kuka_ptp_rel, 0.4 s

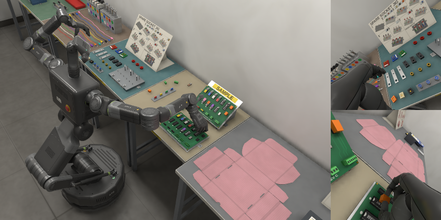R joints -36 107 33 83 67 -84 98, 443 -643 51, 0 1 -100, 0 -100 -1, 4, tips 18 33 106, 19 59 108, 7 45 63, -10 42 56, -22 42 51. L joints 116 92 -66 116 93 -95 24, 360 431 237, 0 0 -100, -100 0 0, 96, tips 15 12 123, 21 -106 124, 4 -106 125, -13 -107 122, -28 -104 102. Torso joints 215. Base. Camera -560 -1250 1346, 53 47 -70, 70 -71 5

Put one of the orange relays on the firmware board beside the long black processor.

R: PTP_REL {A1 -4.54, A2 2.33, A3 -0.39, A4 -7.28, A5 2.88, A6 3.24, A7 0.39}
R: GRIP(0.0)
